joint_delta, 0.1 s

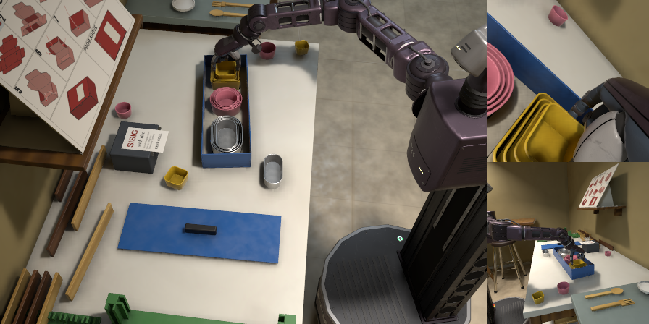R joints 78 77 -87 70 90 -44 -1, 517 -522 66, 0 -1 -100, 99 -12 1, 39, tips 13 4 104, 13 73 106, 5 38 53, -8 35 48, -18 35 43. Torso joints 591. Base. Camera 636 701 1196, -9 -60 -79, -99 14 0

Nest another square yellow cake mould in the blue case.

R493503498506498509506484t501521498i501479498m500500500r500500500l500500500 B500500500
